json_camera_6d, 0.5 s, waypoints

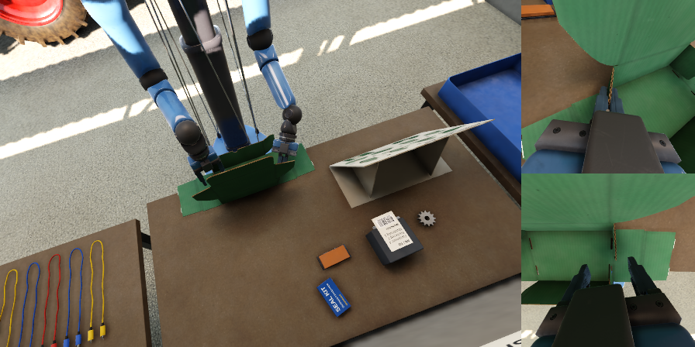R -177 11 922, 20 61 77, -87 47 -14, 70. L 78 -7 969, -19 97 17, -96 -22 17, 6. Base. Camera 1717, -11 -44 -89
{"right": {"position": [-0.177, 0.011, 0.922], "rotation": [0.447, 0.637, -0.628, -0.871, 0.470, -0.142], "gripper": 0.070}, "left": {"position": [0.078, -0.007, 0.969], "rotation": [-0.206, 0.127, -0.970, -0.960, -0.218, 0.175], "gripper": 0.006}, "base": [0.000, 0.000, 0.000]}

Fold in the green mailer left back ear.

{"right": {"position": [-0.181, 0.040, 0.979], "rotation": [0.290, 0.695, -0.658, -0.937, 0.344, -0.050], "gripper": 0.070}, "left": {"position": [0.078, -0.002, 0.975], "rotation": [-0.200, 0.147, -0.969, -0.963, -0.210, 0.167], "gripper": 0.000}, "base": [0.000, 0.000, 0.000]}
